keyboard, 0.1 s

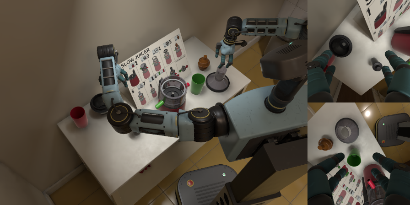R 352 1049 906, -2 100 -1, 10 -1 -100, 55, tips 19 -35 131, 19 35 131, -19 35 131, -19 -35 131. L -181 1058 784, 2 99 10, 99 -1 -11, 104, tips 18 60 131, 19 -60 131, -19 -59 131, -19 59 131. Base. Camera 1337, 1 85 53, 100 -1 0

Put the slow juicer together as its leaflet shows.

L> a17 f15 i1 q6
